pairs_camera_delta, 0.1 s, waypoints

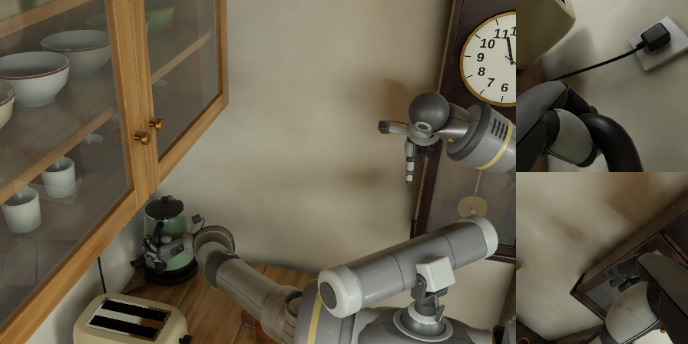R 329 -7 1209, -1 87 49, 27 -47 84, 81, tips 13 -10 103, 18 89 104, 3 90 105, -11 90 102, -24 88 86. L -329 198 1634, -88 -30 37, 47 -63 62, 0, tips 7 -37 101, 16 -30 100, 2 -42 106, -11 -37 102, -24 -59 92. Camera 1177, 1 -87 -49

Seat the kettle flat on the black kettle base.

R: position x=+1 y=+0 z=-3 rotation rx=+0.0 ry=+0.0 rz=+0.2 | L: position x=+0 y=-3 z=-2 rotation rx=+3.9 ry=+0.4 rz=-0.5 thumb thumb_x=+10 thumb_y=-29 thumb_z=-16 index index_x=+0 index_y=+3 index_z=-2 middle middle_x=+2 middle_y=+11 middle_z=-6 ring ring_x=+1 ring_y=+3 ring_z=-2 little little_x=-1 little_y=+5 little_z=+0
